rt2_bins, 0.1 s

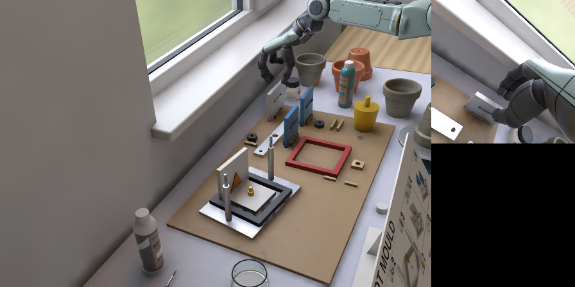R 695 -182 894, 3 -1 -100, 99 -11 3, 31, tips 20 31 149, 31 81 150, 8 81 150, -13 49 79. Camera 320 1020 1478, 38 -75 -55, -91 -41 -7

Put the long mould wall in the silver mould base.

0 128 128 127 128 128 128 192 128 129 128 128 128 128 128 126 128 128 128 128
